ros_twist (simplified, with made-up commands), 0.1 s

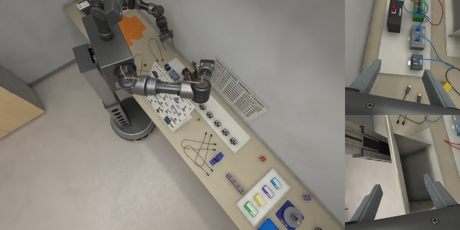R 431 -232 1146, -51 37 -78, 86 24 -46, 72. L 527 190 997, 14 -57 -81, -99 -15 -6, 72. Base. Camera 32 -768 2284, 19 27 -94, 91 -41 6

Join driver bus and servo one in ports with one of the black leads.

right_twist: {linear: {x: 0.063, y: 0.068, z: 0.003}, angular: {x: 0.09, y: -0.35, z: 0.03}}
right_gripper: {position: 0.072}
left_twist: {linear: {x: -0.009, y: -0.008, z: -0.035}, angular: {x: 0.04, y: -0.33, z: -0.54}}
left_gripper: {position: 0.072}
cmd_vel: {linear: {x: 0.000, y: 0.000}, angular: {z: 0.00}}
